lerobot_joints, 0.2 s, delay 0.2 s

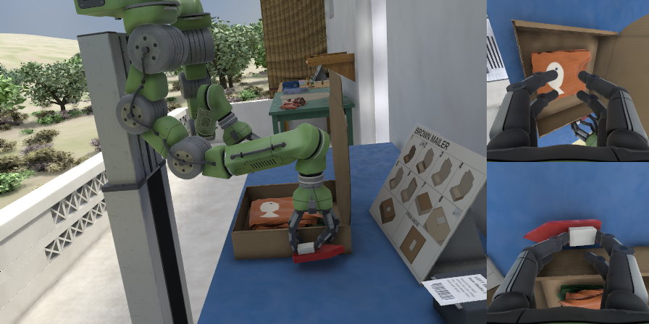R joints 12 -27 58 70 134 128 -56, 415 -267 62, -2 0 -100, -100 2 2, 34, tips 19 -3 144, 18 47 152, -18 34 146, -18 -34 147. L joints -67 -40 28 137 29 -143 -70, 262 48 186, 47 0 -88, 88 0 47, 30, tips 18 23 147, 18 -23 146, -18 -23 146, -18 23 146. Torso joints 778. Base. Camera 397 -1215 544, -14 95 -26, 99 11 -12
{"right_j1.pos": 11.7, "right_j2.pos": -27.1, "right_j3.pos": 57.9, "right_j4.pos": 70.4, "right_j5.pos": 134.2, "right_j6.pos": 128.2, "right_j7.pos": -56.3, "right_grip.pos": 27, "right_thumb_x.pos": 19.0, "right_thumb_y.pos": -2.9, "right_thumb_z.pos": 144.1, "right_index_x.pos": 18.4, "right_index_y.pos": 47.0, "right_index_z.pos": 151.5, "right_middle_x.pos": -18.4, "right_middle_y.pos": 34.5, "right_middle_z.pos": 146.5, "right_ring_x.pos": -18.4, "right_ring_y.pos": -34.5, "right_ring_z.pos": 146.5, "left_j1.pos": -67.0, "left_j2.pos": -40.1, "left_j3.pos": 27.7, "left_j4.pos": 136.9, "left_j5.pos": 28.6, "left_j6.pos": -142.9, "left_j7.pos": -69.6, "left_grip.pos": 24, "left_thumb_x.pos": 18.2, "left_thumb_y.pos": 23.0, "left_thumb_z.pos": 146.6, "left_index_x.pos": 18.4, "left_index_y.pos": -23.4, "left_index_z.pos": 146.1, "left_middle_x.pos": -18.4, "left_middle_y.pos": -23.4, "left_middle_z.pos": 146.2, "left_ring_x.pos": -18.4, "left_ring_y.pos": 23.4, "left_ring_z.pos": 146.4, "t1.pos": 778.1, "forward.pos": 0.0, "left.pos": 0.0, "turn_left.pos": 0.0}

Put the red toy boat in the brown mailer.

{"right_j1.pos": 10.2, "right_j2.pos": -29.1, "right_j3.pos": 71.9, "right_j4.pos": 62.2, "right_j5.pos": 120.4, "right_j6.pos": 145.8, "right_j7.pos": -67.7, "right_grip.pos": 15, "right_thumb_x.pos": 19.0, "right_thumb_y.pos": 10.6, "right_thumb_z.pos": 136.5, "right_index_x.pos": 18.4, "right_index_y.pos": 23.5, "right_index_z.pos": 150.3, "right_middle_x.pos": -18.4, "right_middle_y.pos": 35.0, "right_middle_z.pos": 146.1, "right_ring_x.pos": -18.4, "right_ring_y.pos": -35.0, "right_ring_z.pos": 146.1, "left_j1.pos": -67.0, "left_j2.pos": -40.1, "left_j3.pos": 27.6, "left_j4.pos": 136.9, "left_j5.pos": 28.6, "left_j6.pos": -142.9, "left_j7.pos": -69.6, "left_grip.pos": 24, "left_thumb_x.pos": 18.2, "left_thumb_y.pos": 23.0, "left_thumb_z.pos": 146.7, "left_index_x.pos": 18.4, "left_index_y.pos": -23.3, "left_index_z.pos": 146.2, "left_middle_x.pos": -18.4, "left_middle_y.pos": -23.3, "left_middle_z.pos": 146.2, "left_ring_x.pos": -18.4, "left_ring_y.pos": 23.3, "left_ring_z.pos": 146.4, "t1.pos": 778.1, "forward.pos": 0.0, "left.pos": 0.0, "turn_left.pos": 0.0}
